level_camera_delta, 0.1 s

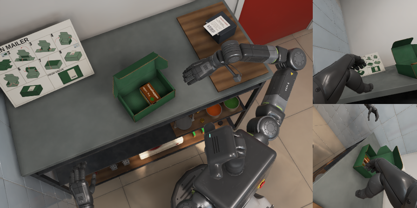R 134 1177 658, -17 94 29, -87 0 -49, 74, tips 15 2 125, 21 91 125, 4 91 125, -12 92 121, -28 93 108. L -319 1201 254, 0 49 87, 38 81 -45, 60, tips 15 -10 125, 21 -84 125, 4 -84 125, -12 -85 121, -28 -87 109. Base. Camera 2191, -4 91 41, 100 4 0

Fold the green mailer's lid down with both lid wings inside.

R500499497500500500501t500500500i500500500m500500500r500500500l500500500 L499500497500500500499t500500500i500500500m500500500r500500500l500500500 B488529443
